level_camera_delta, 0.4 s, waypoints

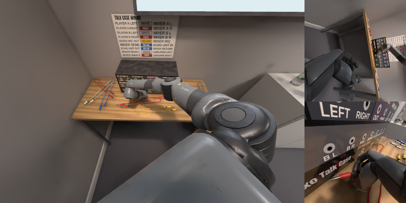R -95 689 593, -16 92 37, 93 2 36, 0, tips 17 36 108, 24 51 109, 6 43 67, -13 40 59. L -142 703 -124, 70 -19 69, 54 -49 -68, 24, tips 16 -27 124, 25 -67 125, 6 -67 125, -14 -67 121. Base. Head -32 52. Camera 1490, 0 79 61, 100 0 0

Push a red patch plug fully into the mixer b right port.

R500500500500500500513t500490500i501515500m500500507r500500507 L500500500500500500501i500500500m500500500r500500500
